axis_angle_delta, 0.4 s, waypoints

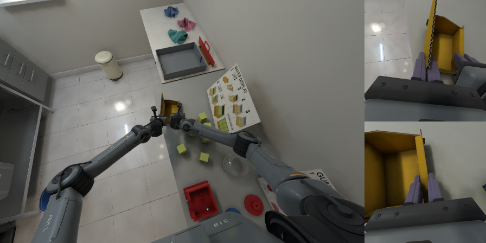R 609 -116 826, 60 -23 -77, -29 -95 5, 17. L 606 5 881, 68 -22 -70, -30 -95 1, 7. Base. Camera 217 -18 1615, 38 -12 -92, -30 -95 0

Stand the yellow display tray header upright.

right position: -0.1 0.0 -0.3; rotation: 0.87 -0.48 -0.13 0.4; gripper: 3.2
left position: -0.1 0.1 -0.1; rotation: 0.98 -0.21 0.04 0.1; gripper: 3.2
base: 0.0 0.0 0.0
